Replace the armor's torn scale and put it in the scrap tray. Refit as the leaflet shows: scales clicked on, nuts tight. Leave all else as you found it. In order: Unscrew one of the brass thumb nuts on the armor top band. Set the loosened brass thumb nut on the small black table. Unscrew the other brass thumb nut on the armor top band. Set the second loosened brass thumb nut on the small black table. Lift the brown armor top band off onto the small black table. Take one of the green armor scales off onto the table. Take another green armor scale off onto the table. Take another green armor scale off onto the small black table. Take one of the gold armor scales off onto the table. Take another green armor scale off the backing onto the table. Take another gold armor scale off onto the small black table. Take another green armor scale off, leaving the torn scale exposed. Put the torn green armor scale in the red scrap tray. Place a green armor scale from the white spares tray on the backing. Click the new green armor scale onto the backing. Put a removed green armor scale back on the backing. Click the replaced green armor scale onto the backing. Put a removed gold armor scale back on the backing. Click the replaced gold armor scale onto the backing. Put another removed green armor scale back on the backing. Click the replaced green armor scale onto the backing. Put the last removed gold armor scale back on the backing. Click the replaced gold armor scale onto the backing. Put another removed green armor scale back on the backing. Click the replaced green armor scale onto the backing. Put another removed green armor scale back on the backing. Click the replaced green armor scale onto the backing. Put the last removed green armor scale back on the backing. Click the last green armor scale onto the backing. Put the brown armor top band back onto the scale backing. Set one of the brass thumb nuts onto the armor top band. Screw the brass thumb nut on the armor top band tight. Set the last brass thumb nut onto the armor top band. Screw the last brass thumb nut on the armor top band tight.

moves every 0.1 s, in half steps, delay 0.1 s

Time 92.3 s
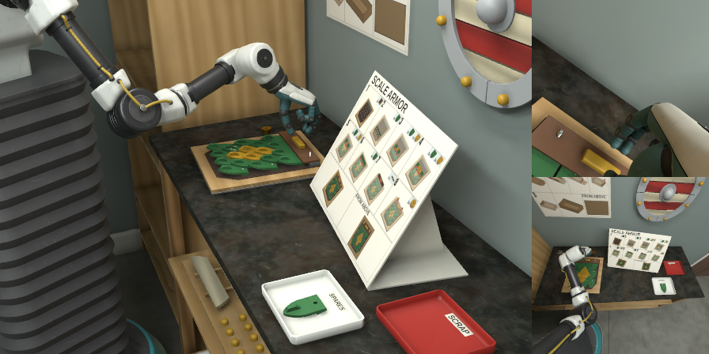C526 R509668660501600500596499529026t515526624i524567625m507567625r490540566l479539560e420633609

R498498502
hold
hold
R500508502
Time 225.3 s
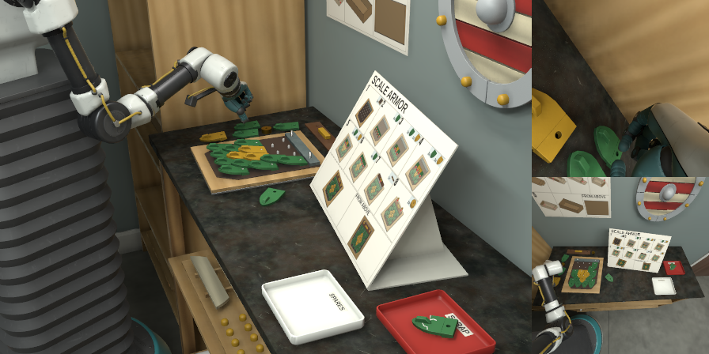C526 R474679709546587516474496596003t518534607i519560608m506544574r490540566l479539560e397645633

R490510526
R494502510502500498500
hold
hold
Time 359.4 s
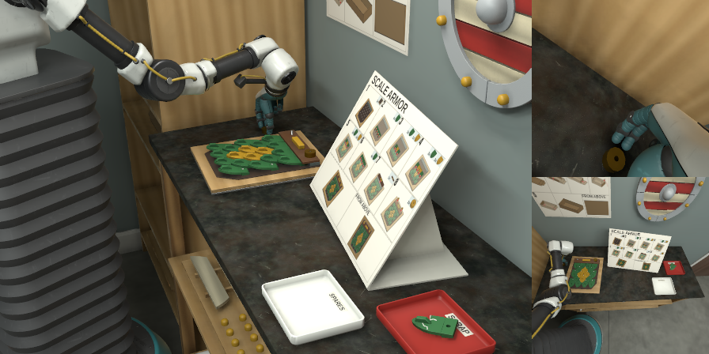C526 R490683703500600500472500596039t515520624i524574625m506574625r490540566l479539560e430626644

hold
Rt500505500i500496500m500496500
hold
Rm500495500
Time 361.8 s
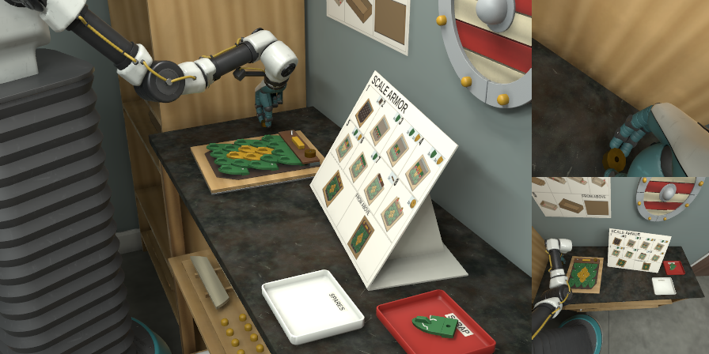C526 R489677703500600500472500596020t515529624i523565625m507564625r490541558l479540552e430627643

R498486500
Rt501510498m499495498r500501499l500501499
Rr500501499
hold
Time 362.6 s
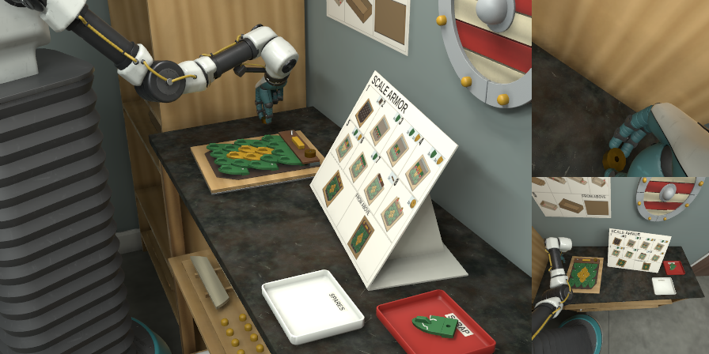C526 R490675702500600500472500596020t515529624i524565625m506563625r490543556l478542551e430627642

R544468432500494500500
R550472420500492500500
R552476418500492500500
R542484434500494500500
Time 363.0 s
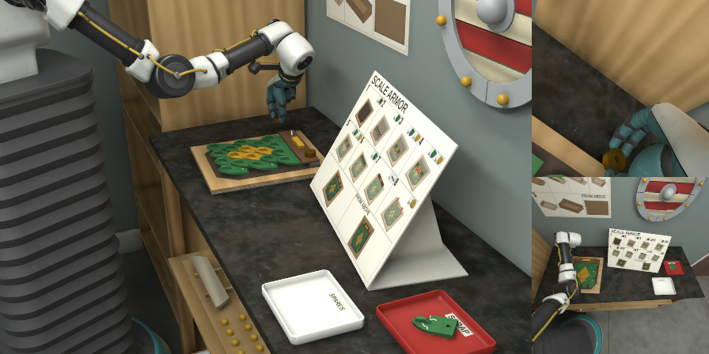C526 R501669686500600500467500594020t515529624i524565625m506563625r490543556l478542551e439620633

R530500452500496500500
R516506472
R504506488
R500502496
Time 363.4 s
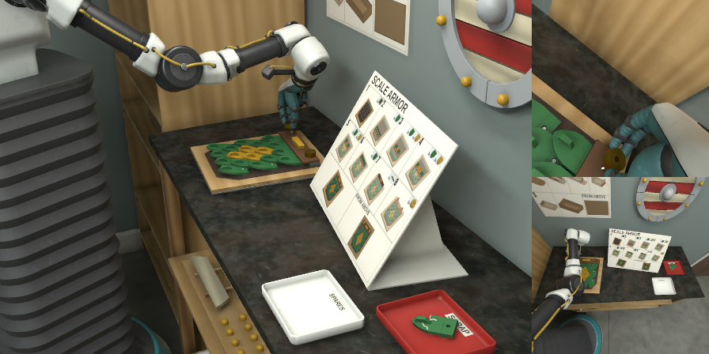C526 R506670679500600500465500594020t515529624i524565625m506563625r490543556l478542551e442616632

hold
hold
hold
Ri498494498
hold
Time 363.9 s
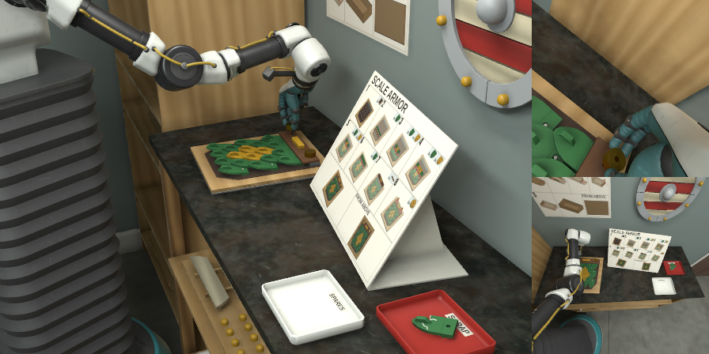C526 R506671679500600500465500594020t515529624i524565625m506563625r490543556l478542551e443616632

R494494502
hold
hold
hold
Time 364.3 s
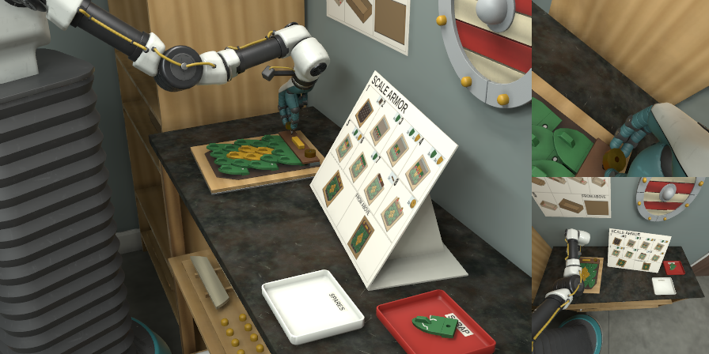C526 R506671679500600500465500594020t515529624i523564625m506563625r490543556l478542551e442617632

R498500498500498500500
R498502496502498500500
R498502498
R496502498
R496500500
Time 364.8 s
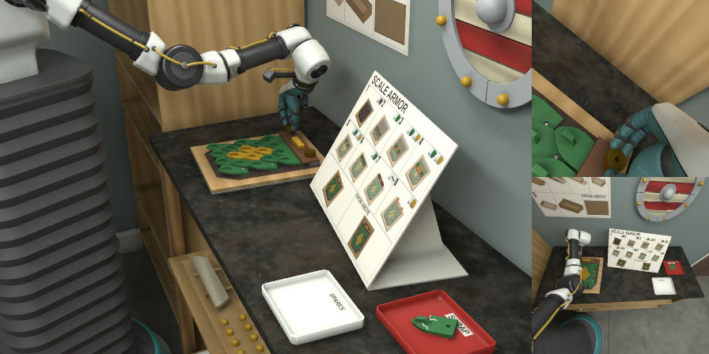C526 R506672679500600500465500594020t515529624i523564625m506563625r490543556l478542551e443616632

R498500500
R498498502
R494496502
R492496498
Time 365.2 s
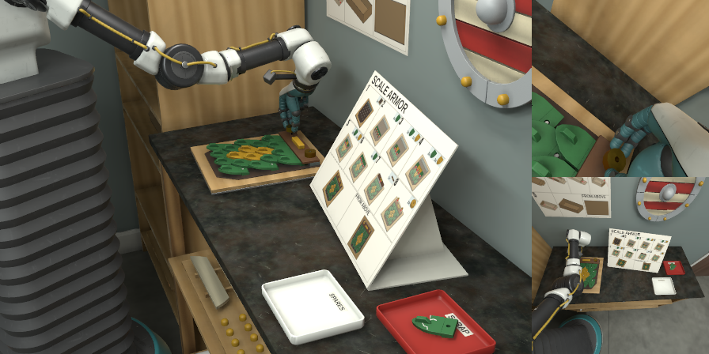C526 R506672679500600500465500594020t515529624i523564625m506563625r490543556l478542551e443616633

R494498496
hold
R498500498
R498502500
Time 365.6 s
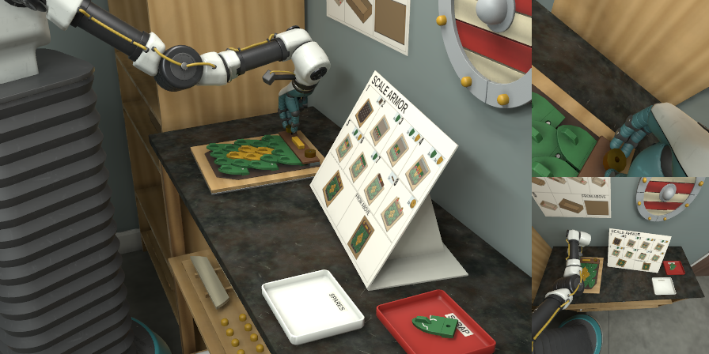C526 R506672678500600500465500594020t514529624i523564625m506563625r490543556l478542551e442616632

R498504500
R496502500
R496500500500506500500
R496498500500532498500
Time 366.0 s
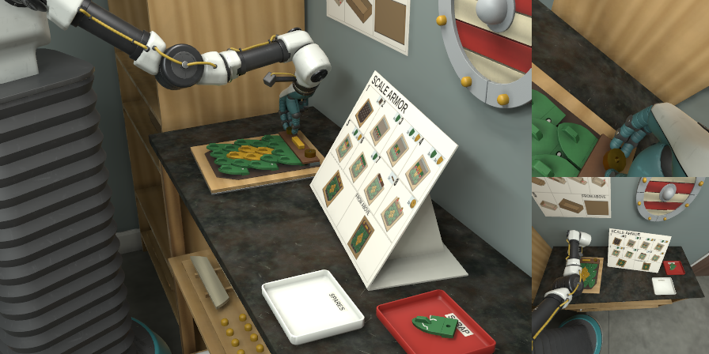C526 R506674678500600500465500594020t514529624i523564625m506563625r490543556l478542551e443616633

R496496500500560500500
R496496500500580500500
R496496500500592500500
R496496500500598500500
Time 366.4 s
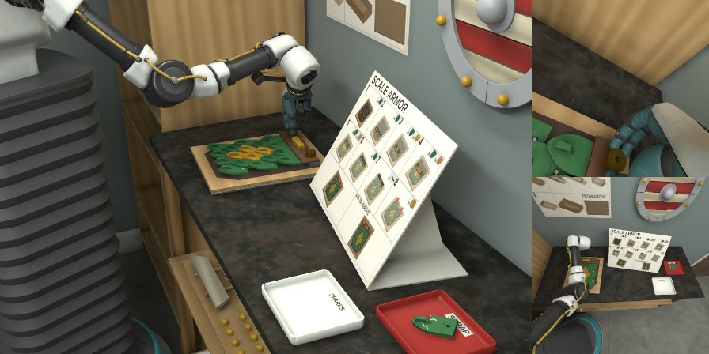C526 R506674678500600500508500600020t513529624i523564625m506563625r490543556l478542551e433627620

R496496500500600500500
R496496502500602498500
R496496502500604498500
R498496500500610498500
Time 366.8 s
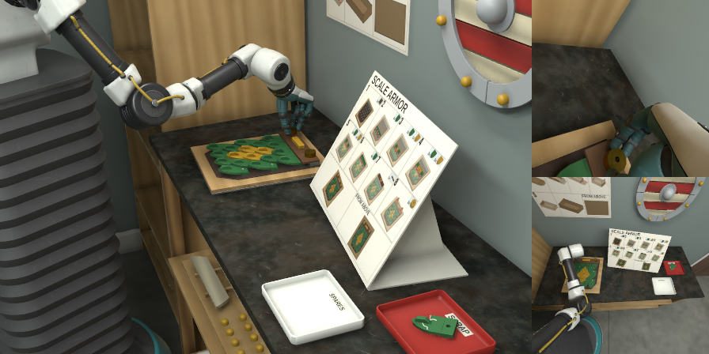C526 R506674678499600500570500571020t513529624i523564625m506564625r490543556l478542551e420636621

R498496500498610500500
R498496500498610500500
R498496500498610500500
R498496500498612498500
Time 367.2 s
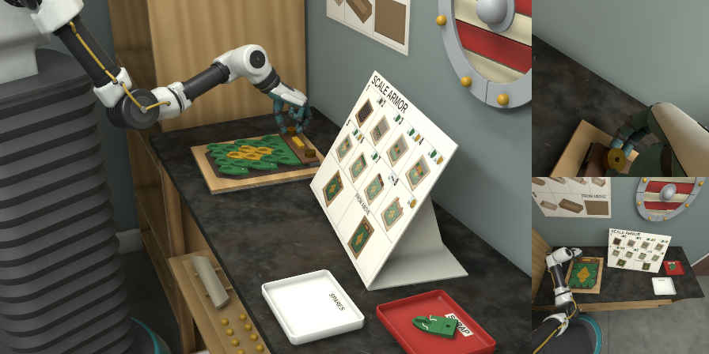C526 R506674678499600501600501503020t514529624i523564625m506563625r490543556l478542551e414638637

R498496500498612500500
R498496500498612500500
R498496500498608500500
R496496500498602500500
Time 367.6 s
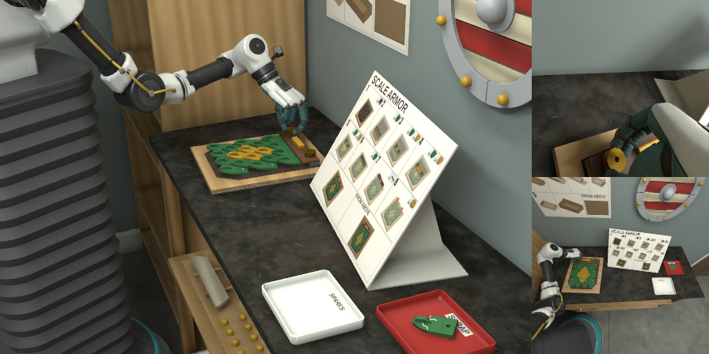C526 R506674678500600501573501431020t514529624i523564625m506563625r490543556l478542551e420629654

R496494498498574500500
hold
hold
R496494498500500500500
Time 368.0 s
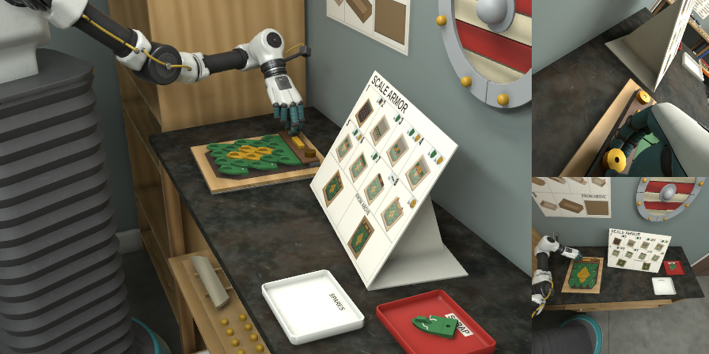C526 R506674678500600500539500408020t514528624i523564625m506563625r490543556l478542551e426621661

hold
Rt501507498i500497499m500498499
R496496500500502500500t500502500i500499500m500499500
R496498502500492500500t500499500i500502500m500502500
R498498502500458500500t500497500i500504500m500504500
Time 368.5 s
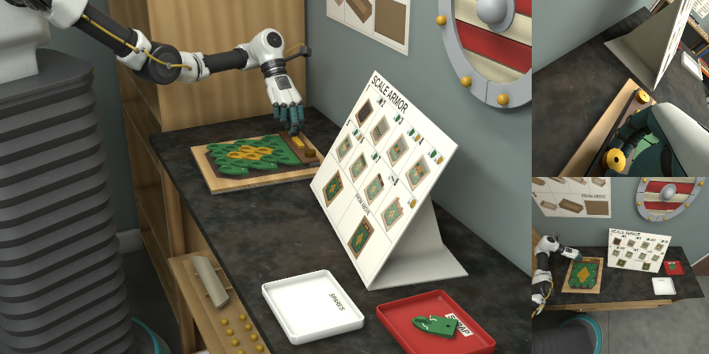C526 R506674678500600500538500408021t514527624i524564625m506563625r490543556l478542551e426621661

R496498500500426500500t500497500m500504500
R496496500500406500500
R498496500500400498500
R498496500500398498500i500501500m500502500r500498504l500499504
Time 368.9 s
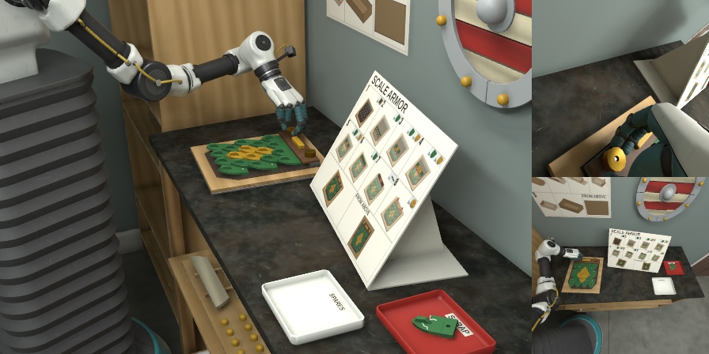C526 R506674678499600500574501432027t514525624i524568625m506567625r490543556l478542551e419631653

R498496500500396500500t501499500m500502500r500499504l500499503
R498496500500396500500i500501500r500498507l501498506
R498496500502398500500m501501500l500500503
R498496500502398500500i500501500r500500504l500500503
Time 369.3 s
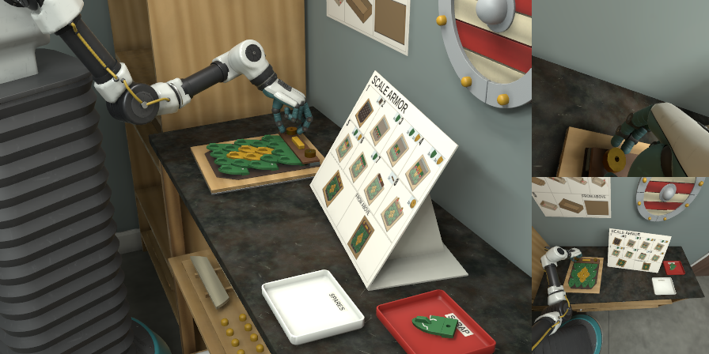C526 R506674678500600499600500507030t515524624i524569625m506569625r490541561l478540555e414639632

R498496500502396500500r500500502l500500502
R498496502502398500500r500500502
R498496502502398500500r500500502
R498496502502400502500r500500502l500500501
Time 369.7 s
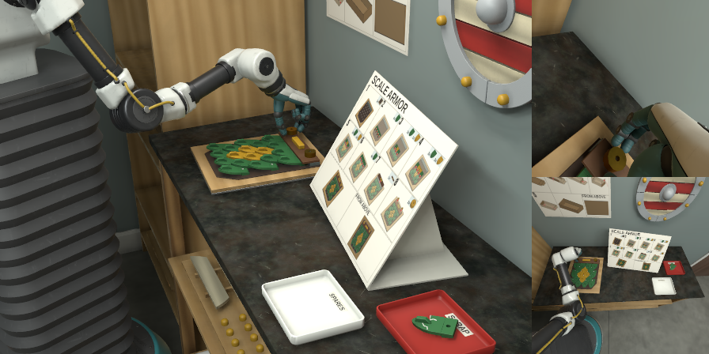C526 R506674678501600499570500572031t515524624i524570625m507569625r490540565l478540558e423634619

R498496500502402502500t500504500i500497500m500496500l501499502
R498496500502402502500
R498494500502406502500t500504500i500497500m500496500
R496494502502434502500t500504500i500497500m500501500
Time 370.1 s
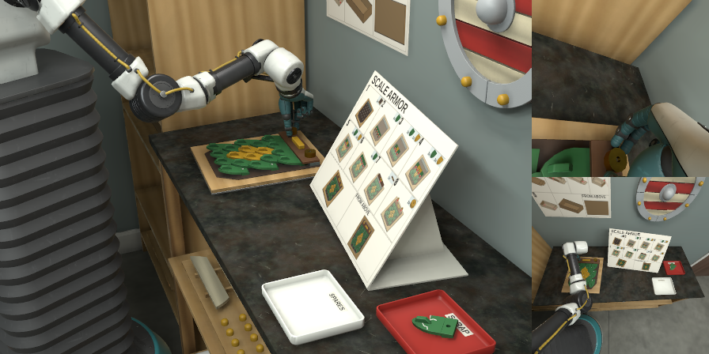C526 R506675678501600500508500600025t515527624i524567625m507566625r490540566l479539560e436625623

Ri500497500
R496496500500496500500t500499500i500497500
R498494500500504500500i500497501
R498496500i500496501
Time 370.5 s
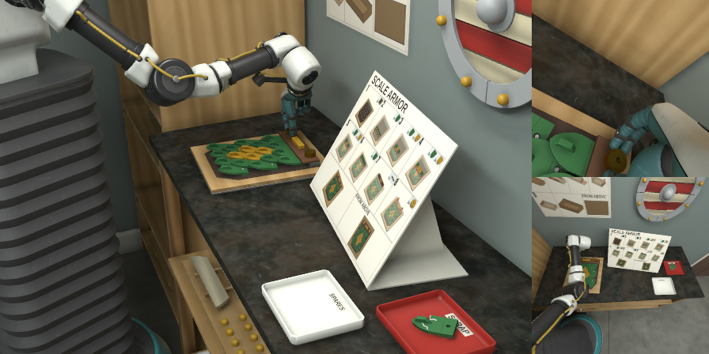C526 R506674678500600500488500599024t515527625i524564625m507568625r490540566l479539560e438622625

R498496500500506500500t500505499i500500499m500499500r500500499l500500499
R498498500500534500500t500507499i500500499m500498500r500500497l500500498
R498498498498572500500l500500497
R496496498500594500500t500506499i499498500m500498500r500500497
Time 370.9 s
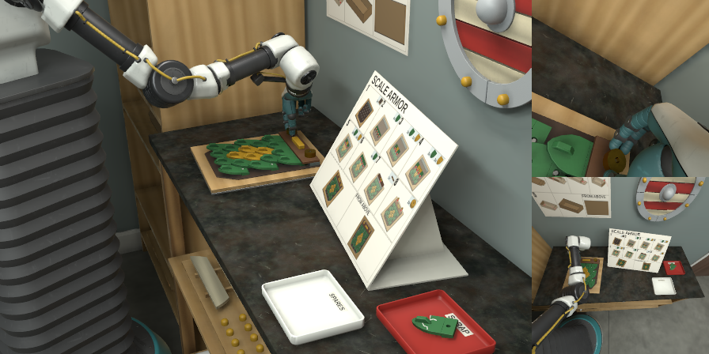C526 R506674679500600500498500600023t515527624i524564625m507567625r490540565l479539559e436624623

R494496502500600500500t501506499i499496499m499497499r500500497l501500497
R496496502500602498500t502506498i499494498
R498496502500602498500t502507498m500495498r500500497l501501498
R498496502500602498500t502508498m500495498r500500497l500500498
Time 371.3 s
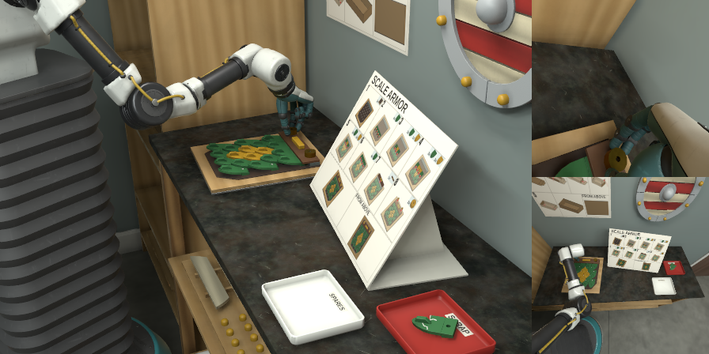C526 R506674678499600500561501579021t514530624i524564625m506567625r490540562l479539556e424634619

R498496500500602500500t502510498i499494499l500500498
R498496500498602500500r500501497l500500498
R498496500498600500500l500501498
R498496500498600500500
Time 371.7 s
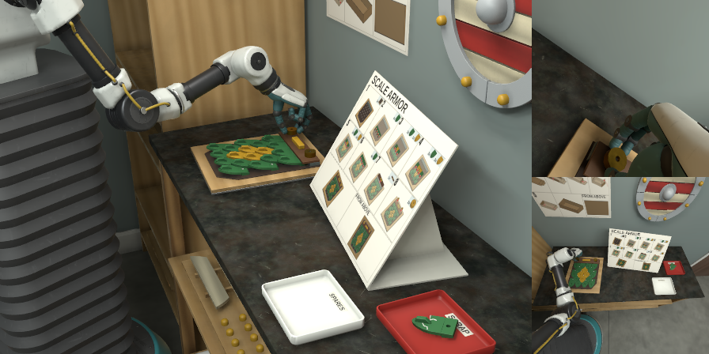C526 R506674678499600501598500520020t515530624i524564625m506566625r491540559l479539553e415639631

R498496500498600500500i498494498r499501499l500501499
R498496500498602500500t501506499i499496499m500497499r499501499l500501499
R498496500498602500500
R498496500498598500500r500501499l500501500
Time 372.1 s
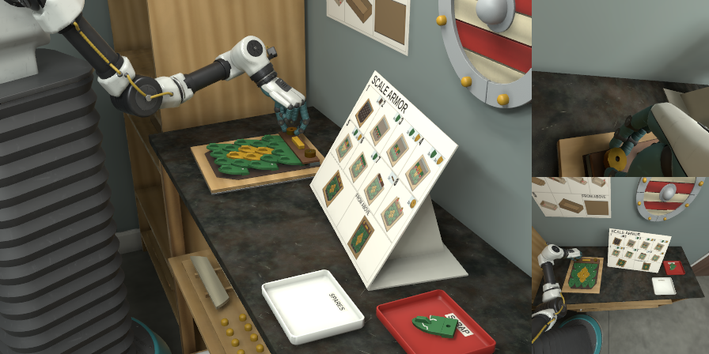C526 R506674679500600501582501443020t515529624i524564625m506566625r490542557l478541551e418632651

R496496500498596500500t501506498m500498499
R496496498500570500500t500503499i499498499m500499499
R496496498500534500500t500499500i500501500m500501500r500499500l500499500
R496496498500484500500t500497500i500503500m500502500
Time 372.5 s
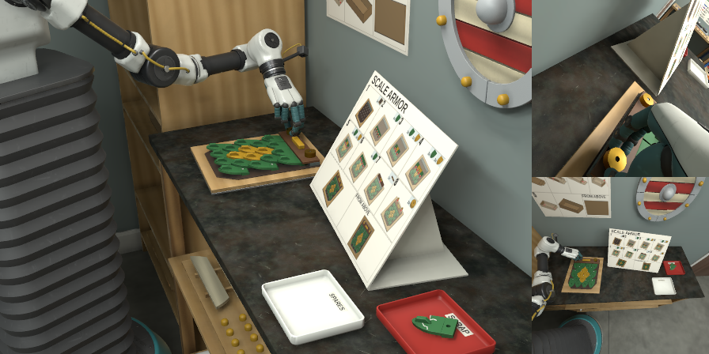C526 R506674679500600500542500409021t515529624i524564626m506566625r490542556l478542551e425622661

R496496498500440500500t500496500i500505500m500505500
R496498498500412500500t500496500m500504500
R498496498500402498500i500503500m500501500r500499502l501500502
R498496500500400498500r500500504
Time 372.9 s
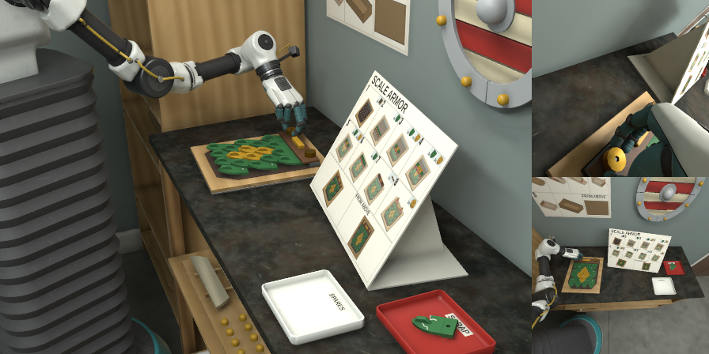C526 R506674678500600500574500433030t515525624i524569625m506570625r490541556l478541551e417632650

R498496502500398500500r500499503l501499505
R498496502500398500500m500500501r500499506l500499503
R498496502502396500500
R496496500502398500500r500500504l500500502
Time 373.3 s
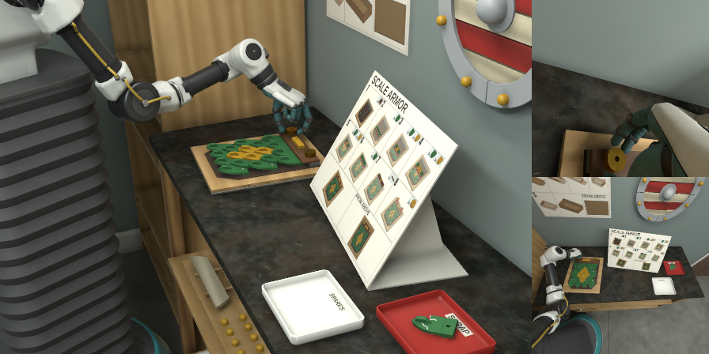C526 R506674678499600499600501498031t515524624i524570625m506570625r490540562l478540556e414639635

R498496500502396500500r500500502
R498496500502396500500r500500502
R498496500502396500500l500500502
R498496500502398500500
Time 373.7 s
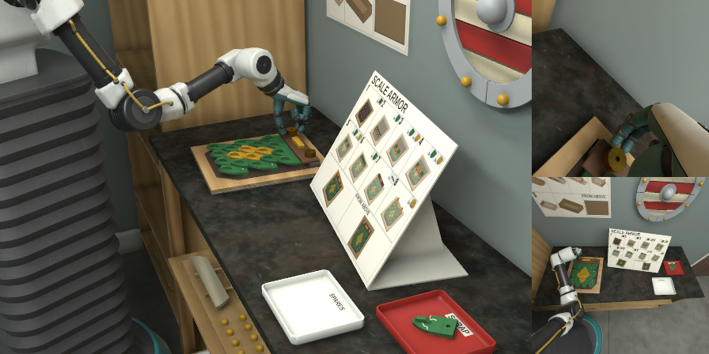C526 R506674678500600499576501565031t515524624i524570625m506570626r490540565l478540557e422635620

R498496502502402500500
R500494502502402502500t500505500i500495500m500494500l501500501
R498494502502404502500
R498494502502418502500t500505500i500495500m500494500
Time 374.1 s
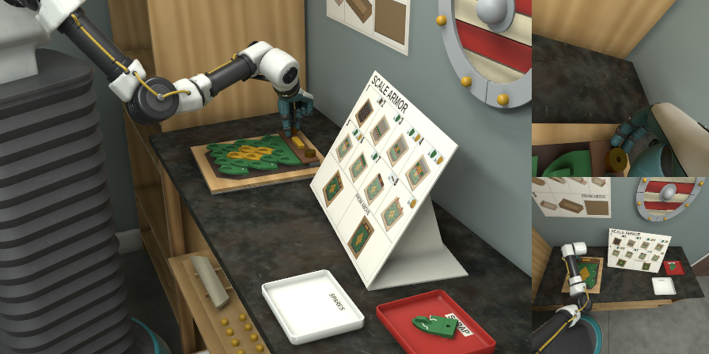C526 R506675678501600499517501599026t515526624i524567626m506567626r490540566l479539559e434626621

R496494502502452502500t500502500i500494500m500499500
Rt500500499
R496494500500502500500t500502499i499499499m500498499
R496496498t501507499i499498499m500496499r500501499
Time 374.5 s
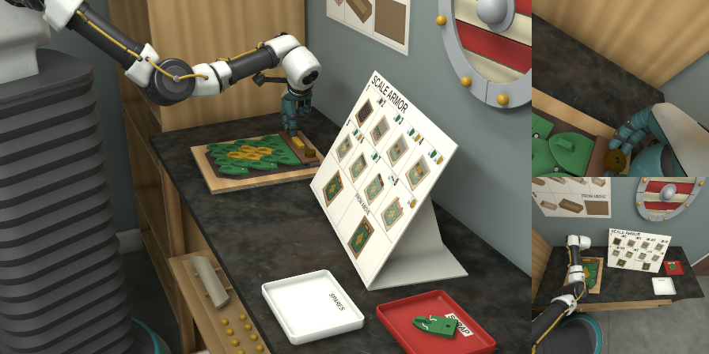C526 R506674679500600500488500599023t515526624i524563626m506565626r490540566l479539559e438622626

R496496498500504500500t501511498i499497498m500495498r500500497l500500497
R498496500500518500500
R498496500500554500500i499495499m500495498r500500497
R496496500500584500500i499496499r500500497l500500498
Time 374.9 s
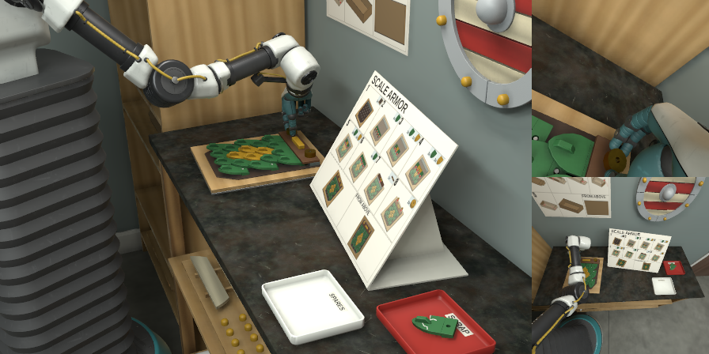C526 R506675678500600500493500600021t514528624i524564625m506563625r490540564l479540557e437623624

R496496500500598500500t502509498i499495499r500500497l501501498
R496496500500602500500t502510498m500494498r500500497l501501498
R496496500500602500500t503511497i499494498r500500497l500501498
R496496502500600498500m500493497l500500498
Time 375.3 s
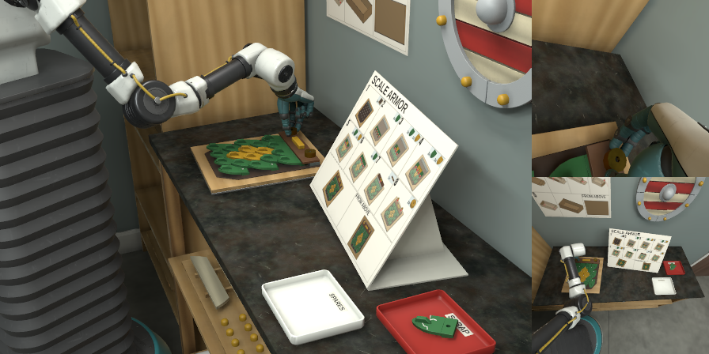C526 R506674678499600500561500579020t514529624i524564625m506564626r491540560l479540554e422635619

R496496502500600498500i499493498r500501498l500500498
R496496500498602500500l500501498
R496496500498602500500
R496496502498602500500r499501499
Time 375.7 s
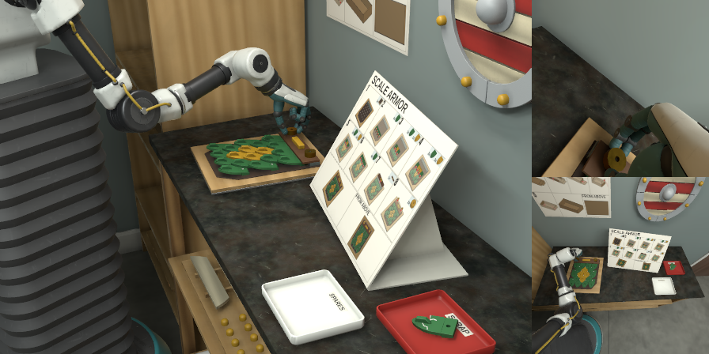C526 R506675678500600501596500529020t515529624i524564625m507564625r491541558l479541552e415639628

R496496502498600500500
R498496502498602500500
R498496502498602500500r500501499l500500499
R496494502498602502500
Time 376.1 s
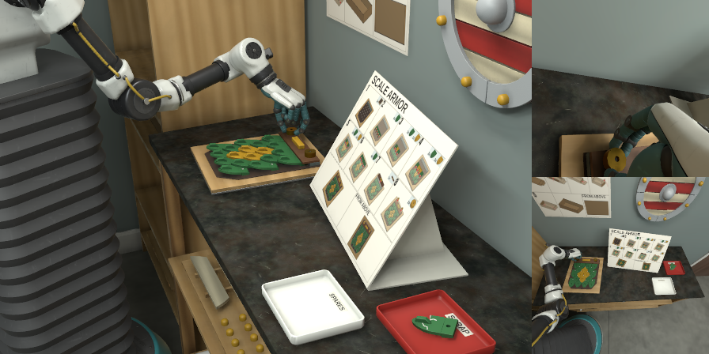C526 R506675678500600501592500460020t515528624i524564625m507563625r490541557l478542552e415636645

R496494500498600502500
R496494500498586502500
R496494500498550500500
R496494500498518500500
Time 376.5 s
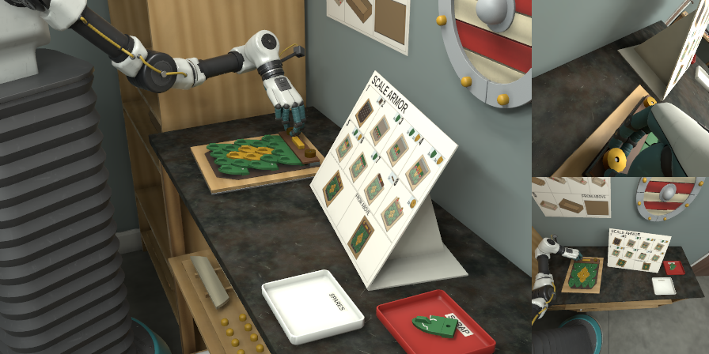C526 R506675678500600501542500409020t515528624i524563625m507563625r490542556l478542551e425622661

hold
hold
R496494500500502502500t501508498i499496499m499496499r500501500
R496494502500496500500t500502500i500499500m500499500r500501500
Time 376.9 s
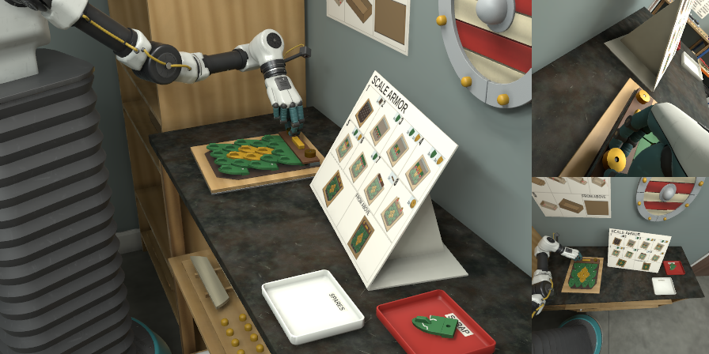C526 R506675678501600500539500408020t515528624i524563625m507563625r490542556l478542551e426621661

R498496502500466500500t500498500i500501500m500502500r500499500
R496496500500430500500t500496500i500503500m501504500r500499500
R496496500500408500500t500495500i500504500m500504500
R496496500500402500500t500497500
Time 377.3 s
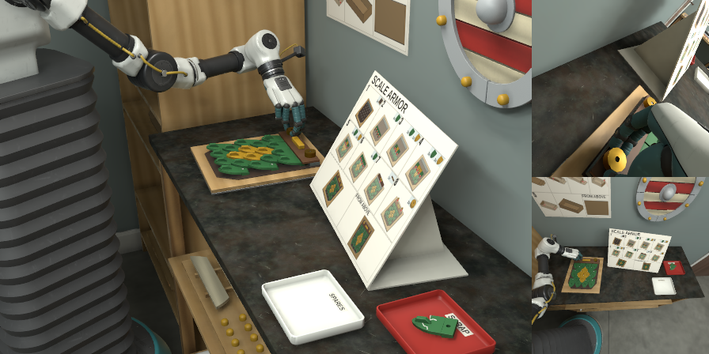C526 R506674679500600500559500419024t515526624i524566626m507566625r490542556l478542551e422627657

R498496500500400500500
R498498500500398498500i500501500m500502500r500498502l500499501
R498498498502398498500i500501500r500499506l501498505
R498498498502398500500l500499504
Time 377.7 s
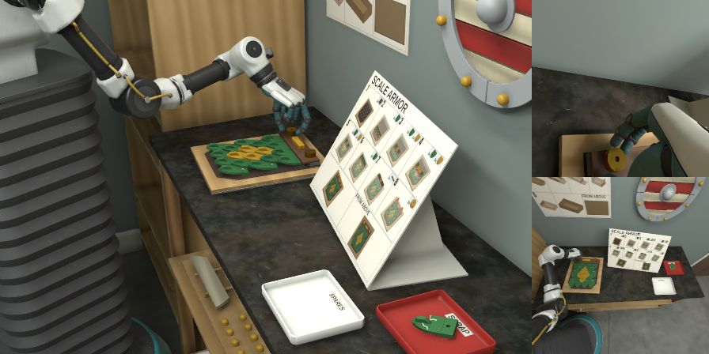C526 R506674679500600500599500485030t515523624i524569626m506569626r490541557l478541551e414638638

R498496500500396500500r500500504l500500505
R498496500500398500500r500500502l500499504
R498496500502400500500r500500502l501499504
R498498500502398502500r500500502
